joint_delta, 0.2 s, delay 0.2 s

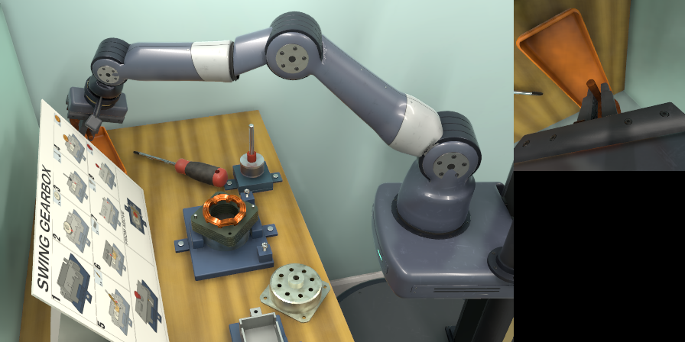R joints 6 60 32 -10 59 -111, 796 -104 87, 45 -19 -87, 86 36 37, 9. Torso joints 419. Base. Camera 417 885 791, 1 -77 -63, -100 0 -1

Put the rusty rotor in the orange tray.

R498497515490483501491 B500500500
